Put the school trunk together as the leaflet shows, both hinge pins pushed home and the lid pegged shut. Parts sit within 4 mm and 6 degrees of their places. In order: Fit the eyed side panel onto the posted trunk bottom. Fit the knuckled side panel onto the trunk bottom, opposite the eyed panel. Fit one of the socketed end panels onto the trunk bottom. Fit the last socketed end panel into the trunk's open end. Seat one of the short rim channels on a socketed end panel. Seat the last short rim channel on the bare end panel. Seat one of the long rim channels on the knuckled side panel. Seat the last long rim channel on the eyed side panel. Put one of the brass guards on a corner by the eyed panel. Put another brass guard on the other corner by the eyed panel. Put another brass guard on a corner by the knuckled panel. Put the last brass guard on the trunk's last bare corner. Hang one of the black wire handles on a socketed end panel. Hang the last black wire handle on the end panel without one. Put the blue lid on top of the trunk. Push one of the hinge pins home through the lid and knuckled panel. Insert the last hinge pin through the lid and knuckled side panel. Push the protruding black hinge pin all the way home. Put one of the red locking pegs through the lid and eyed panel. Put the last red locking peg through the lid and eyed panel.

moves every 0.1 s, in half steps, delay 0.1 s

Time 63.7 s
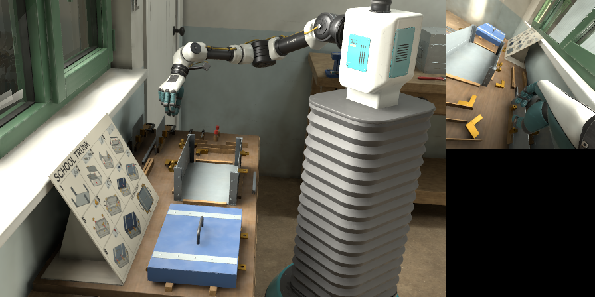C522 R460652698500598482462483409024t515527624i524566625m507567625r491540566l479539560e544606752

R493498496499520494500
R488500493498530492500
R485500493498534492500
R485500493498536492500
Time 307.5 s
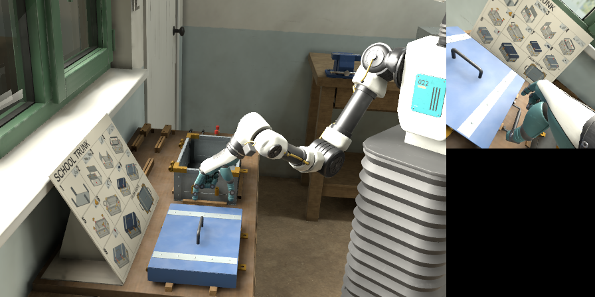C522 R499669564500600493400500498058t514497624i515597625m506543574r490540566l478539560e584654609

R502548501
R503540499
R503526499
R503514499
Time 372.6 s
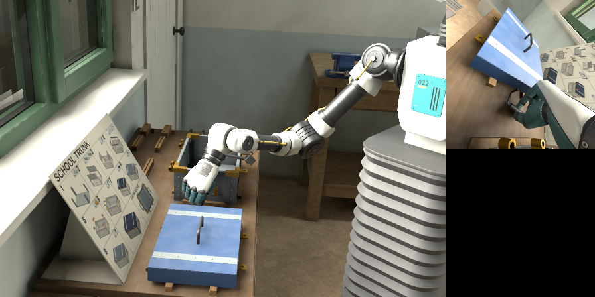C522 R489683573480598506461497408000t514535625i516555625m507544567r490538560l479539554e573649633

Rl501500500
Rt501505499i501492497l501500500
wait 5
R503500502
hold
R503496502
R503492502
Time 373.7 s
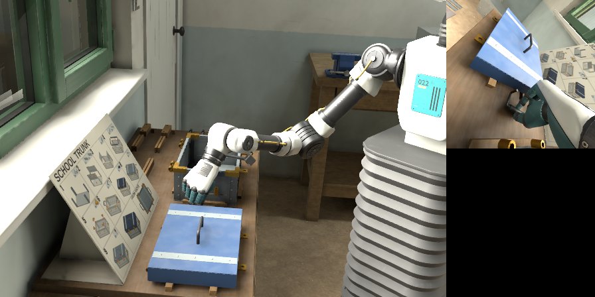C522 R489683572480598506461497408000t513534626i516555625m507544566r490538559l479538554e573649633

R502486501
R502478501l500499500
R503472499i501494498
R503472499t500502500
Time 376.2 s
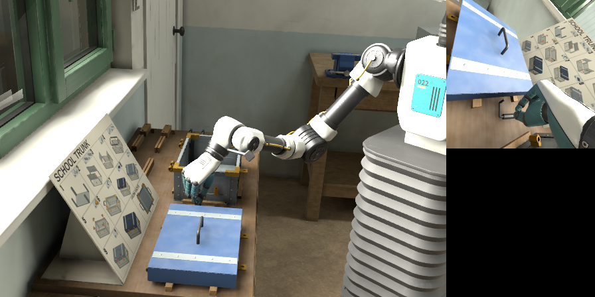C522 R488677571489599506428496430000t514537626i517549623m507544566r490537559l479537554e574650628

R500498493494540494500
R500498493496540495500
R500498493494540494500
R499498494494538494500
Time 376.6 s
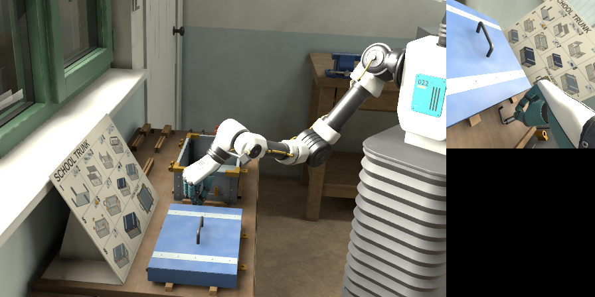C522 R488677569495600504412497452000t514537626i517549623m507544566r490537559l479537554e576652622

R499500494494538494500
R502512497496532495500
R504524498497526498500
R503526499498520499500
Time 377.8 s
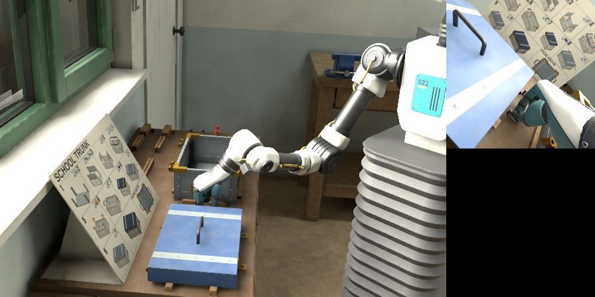C522 R497683569500600500402500482000t514537625i517549623m507544566r490537559l479537554e584656616

R542496500
R543496499
R544496497
R543498496
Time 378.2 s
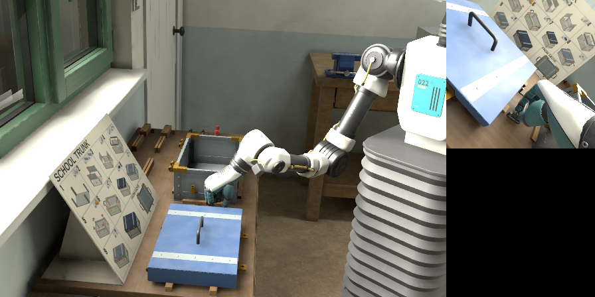C522 R504683569500600500402500482000t514537625i517549623m507544566r490537559l479537554e590659618

R543498496
R543496496
R543496496
R539496498
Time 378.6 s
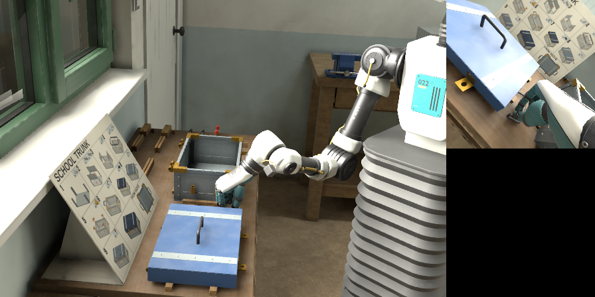C522 R512683568500600500402500482000t514537625i517549623m507544566r490537559l479537554e597661617

R532496498
R522498499
hold
hold
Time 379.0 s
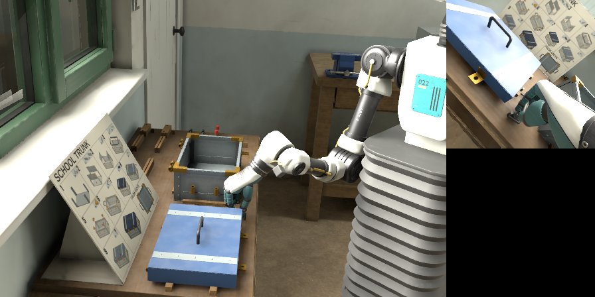C522 R517683568500600500402500482000t514537625i517549623m507544566r490537559l479537554e602662616

hold
R499496497
R496494495t501501500
R496478495
R498460499t501502499
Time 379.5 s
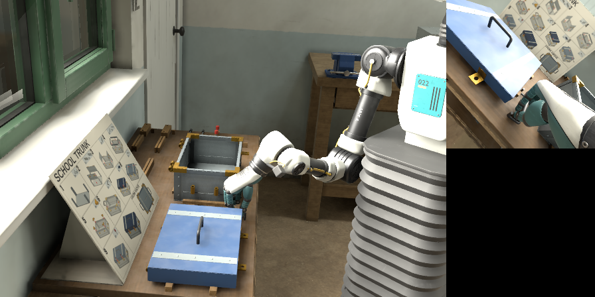C522 R517683568500600500402500482000t513537626i517549623m507544566r490537559l479537554e602662616

R505452503503494502500
R513456506506488501500
R513466506510480504500
R511476505511474505500
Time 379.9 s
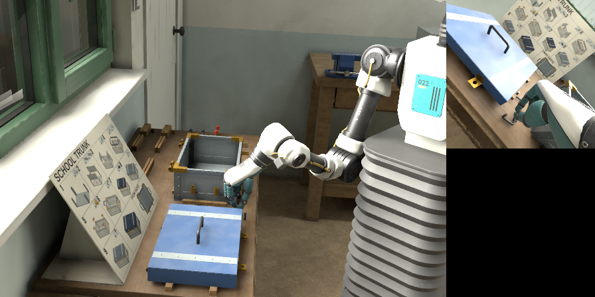C522 R517676568500600502402500478000t514537625i517549623m507544566r490537559l479537554e600662614

R508482505513472506500
R508486505514472504500
R510486504513474506500
R508488503511478505500
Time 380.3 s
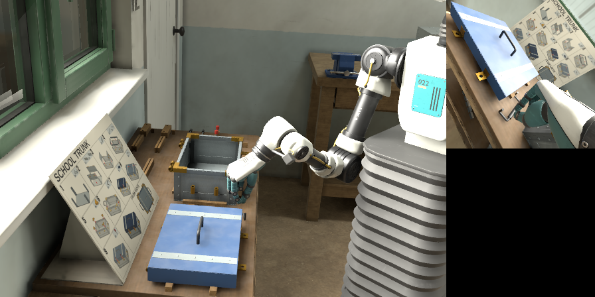C522 R518672569495599510408499462000t514537625i517549623m507544566r490537559l479537554e600662615

R508490503508484503500
R506492501504488500500
hold
R502496501502496501500
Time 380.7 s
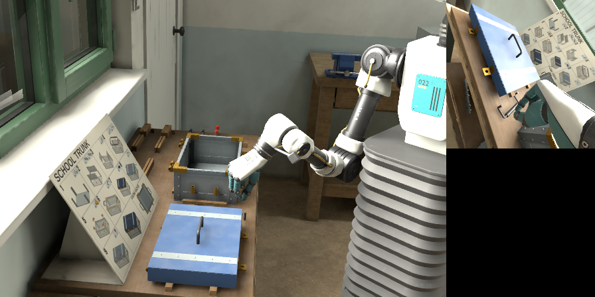C522 R519671570492599515413500451000t514537625i517549623m507544566r490537559l479537554e600662616

R502496501
hold
hold
R502498501501490503500t501490499i498518502m500500505r500503507l500501504
R500498500501480506500
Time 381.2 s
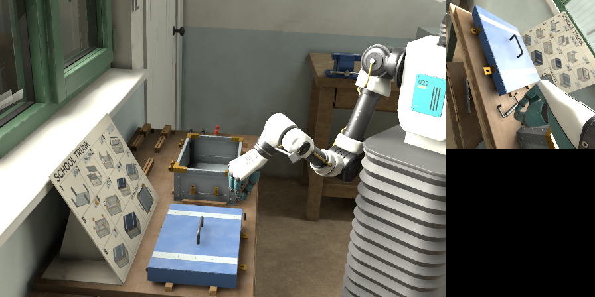C522 R519671570491598515414500449000t514537625i517549623m507544566r490537559l479537554e600662616

R499498502502470508500
R499496502503464511500m500500502
R499496502504462512500m500500502l500500501
R499498502504460512500m500500502
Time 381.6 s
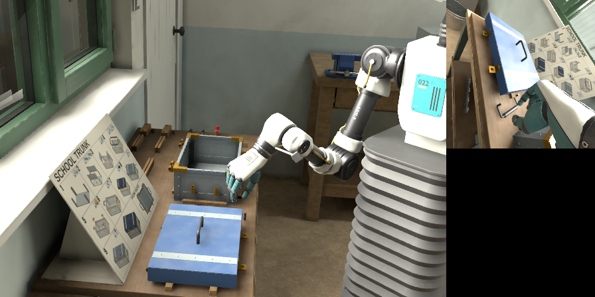C522 R518671571483597514426497432013t515527624i515566625m507544572r490540566l479538558e599662623

R498498503503460514500m500500502l500501501
R500498504503462514500
R498496503505462515500
R499498502507462516500
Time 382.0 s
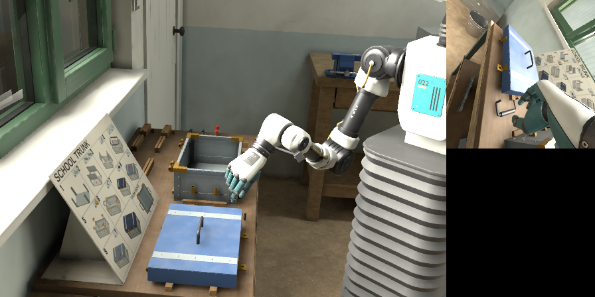C522 R517671571472595512444494417014t515527624i515567625m507544574r490540566l478539559e597662631

R499498502507462516500
R500500504506464518500
R498498503506464518500
R500498504506464518500
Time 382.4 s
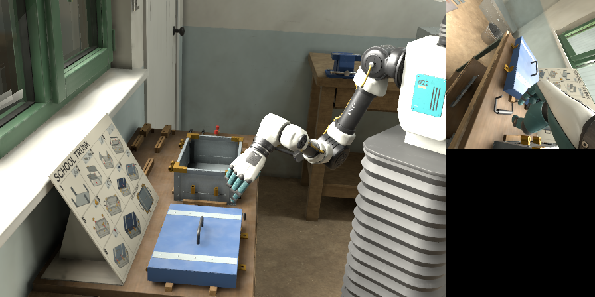C522 R516671571460591507467493406014t515527624i515567625m507544574r490540566l478539559e595660640

R498496503504464519500
R498498503504466519500
R498498503506470518500
R501498503505474515500
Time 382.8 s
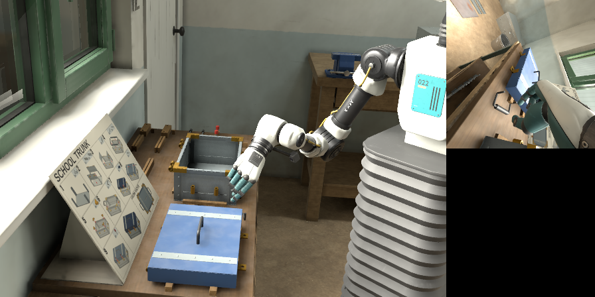C522 R515671572448585500491494401014t515527624i515567625m507544574r490540566l478539559e592657649

R501498503504480512500
R499498502502486508500
R500498500501492506500
hold
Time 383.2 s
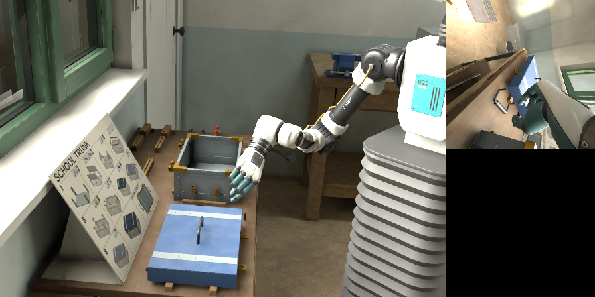C522 R514671572441581494506497400014t515527624i515567625m507544574r490540566l478539559e591654654

hold
hold
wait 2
R504518498500502500500
R505538496500504500500
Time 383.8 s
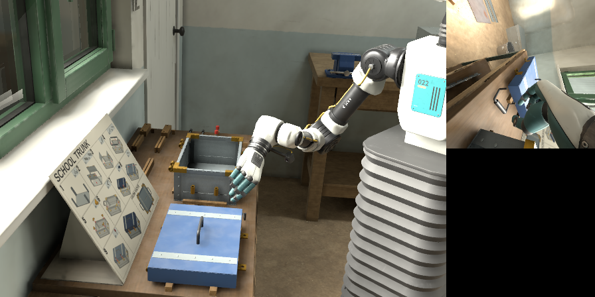C522 R514671572440580493507497400014t515527624i515567625m507544574r490540566l478539559e591654655

R505552496500506500500
R502548497
R501540498
R501530498
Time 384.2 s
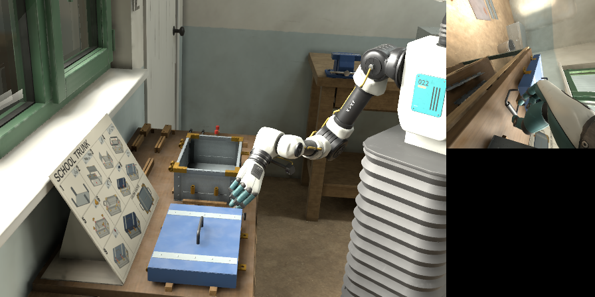C522 R514680572440580495504497400014t515527624i515567625m507544574r490540566l478539559e596658651

hold
R503504499
hold
hold
Rt502500501
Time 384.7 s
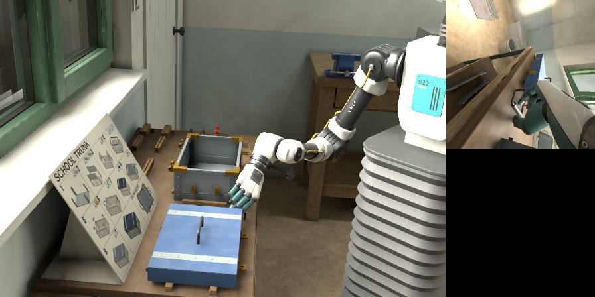C522 R515683572440580495504497400013t513527624i515567625m507544574r490540566l478539559e598658650

hold
Rt503500501
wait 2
Rt502506500i500496500
hold
Rt501507499i500496500
Rt501507499i500496500
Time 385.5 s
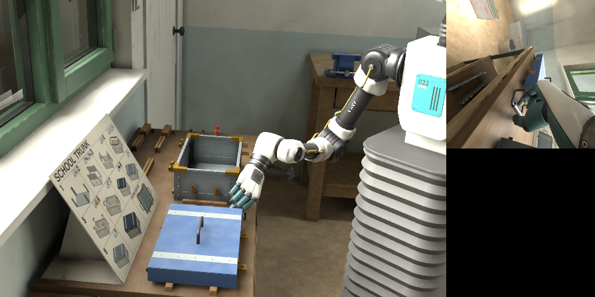C522 R515683572440580495504497400008t513531625i515563625m507544574r490540566l478539559e598658650

R501500498t502507499i500496500
Rt502505500i501495500
Rt502504500i501495500
Rt501504500i501494500
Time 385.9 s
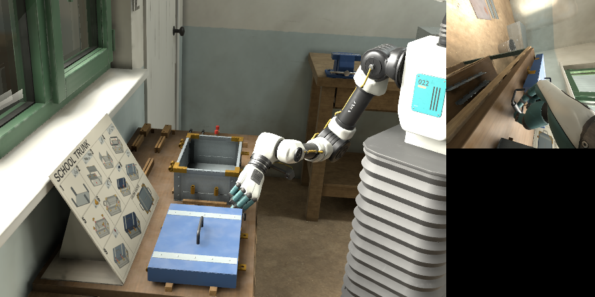C522 R515683572440580495504497400001t514536624i516561626m507544574r490540566l478539559e598658650

Rt501500500i501493500
Rt501503499i501494498
Rt501508497i501491496m500500498r500500498l501500499
Rt502513496i502488495m500500497r500500497l501500497
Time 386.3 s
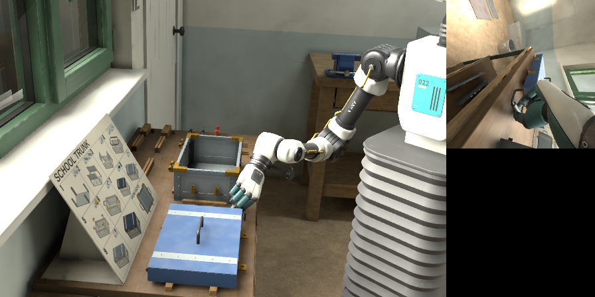C522 R515683572440580494504496400000t514536625i516559627m507544574r490540566l478539559e598658650

Rm500500497
Ri502488496m500500497r500500497
Rm500500497r500500497l501500498
Rm500500497l501501498
Rm500500497r500500497l500501498
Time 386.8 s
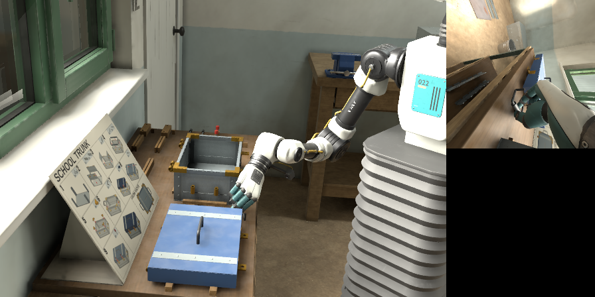C522 R515683572440580495504496400000t514538624i516559626m507544568r490540561l479540555e598658650

Rt501509498r500498499l501499499
Rt502512496m500500498
Rr500498499
hold
hold
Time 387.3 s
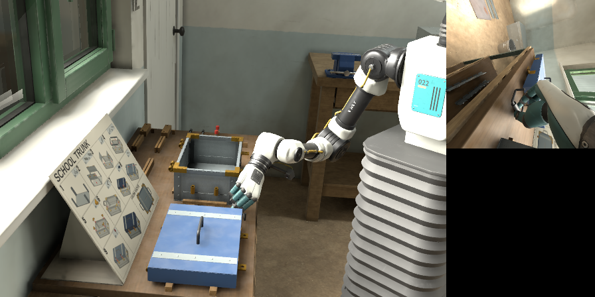C522 R515683572440580495504496400000t514538624i516559626m507544566r491538560l480539554e598658650

Ri502489497
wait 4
R501498498500500500500
R503496499
R503492499
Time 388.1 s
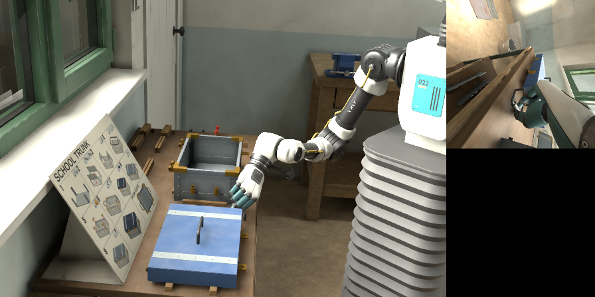C522 R515683572440580495504496400000t514538624i516559626m507544566r491538560l480538554e598658650

R502488501
R501484498
R501478498
R501474498
